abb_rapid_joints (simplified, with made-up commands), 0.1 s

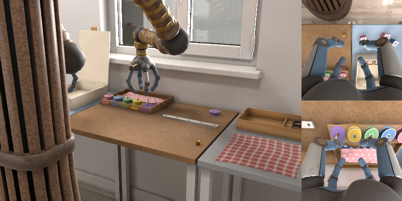R joints 16 45 -74 77 40 -90 8, 690 23 106, 5 0 -100, 70 71 4, 76, tips 0 -47 179, 47 -1 179, 0 48 179, -47 0 179. L joints -92 42 130 136 -31 -104 -100, 359 286 149, 0 0 -100, -71 70 0, 70, tips 0 45 179, 45 0 178, 0 -45 179, -45 0 179. Torso joints 501. Base. Camera -700 -824 560, 82 48 -30, 50 -87 0
T_ROB_R: MoveAbsJ [16.1,44.5,-73.6,77.1,39.8,-89.7,7.8], v10, fine, tool0;
T_ROB_R: g_MoveTo 75.5;
T_ROB_R: Set_thumb [0.0,-47.4,178.7];
T_ROB_R: Set_index [47.5,-0.5,178.5];
T_ROB_R: Set_middle [-0.1,47.7,178.7];
T_ROB_R: Set_ring [-47.5,0.0,178.6];
T_ROB_L: MoveAbsJ [-91.7,41.6,130.0,136.2,-31.5,-104.0,-99.9], v10, fine, tool0;
T_ROB_L: g_MoveTo 69.5;
T_ROB_L: Set_thumb [0.0,44.5,178.8];
T_ROB_L: Set_index [45.0,-0.2,178.4];
T_ROB_L: Set_middle [0.2,-44.6,178.9];
T_ROB_L: Set_ring [-44.7,0.0,178.8];
Set_torso [500.8];
Set_base [0.0,0.0,0.0];

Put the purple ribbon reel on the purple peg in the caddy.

T_ROB_R: MoveAbsJ [21.9,44.1,-74.8,78.8,39.4,-90.0,4.0], v400, fine, tool0;
T_ROB_R: g_MoveTo 75.7;
T_ROB_R: Set_thumb [0.0,-47.7,179.1];
T_ROB_R: Set_index [46.9,-0.5,179.0];
T_ROB_R: Set_middle [-0.1,47.6,179.2];
T_ROB_R: Set_ring [-47.5,0.0,178.9];
T_ROB_L: MoveAbsJ [-91.8,41.6,130.0,136.2,-31.5,-103.9,-99.9], v10, fine, tool0;
T_ROB_L: g_MoveTo 70.0;
T_ROB_L: Set_thumb [0.0,45.1,178.5];
T_ROB_L: Set_index [44.3,-0.2,178.1];
T_ROB_L: Set_middle [0.2,-45.1,178.4];
T_ROB_L: Set_ring [-45.1,0.0,178.8];
Set_base [0.1,0.0,0.0];
